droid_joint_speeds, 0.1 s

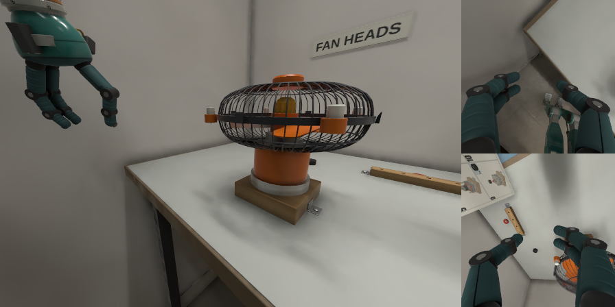R joints 115 93 -61 127 103 -93 -72, 429 -256 230, 27 0 -96, -69 70 -20, 49, tips 0 -33 145, 12 33 147, -12 33 146. L joints 107 110 -73 134 -87 80 -24, 405 358 148, 26 10 -96, 27 -96 -2, 58, tips 0 38 146, 12 -37 147, -12 -37 146. Torso joints 408. Base. Head 15 16. Camera 189 24 164, 93 25 -27, 26 -97 0

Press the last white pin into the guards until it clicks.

done
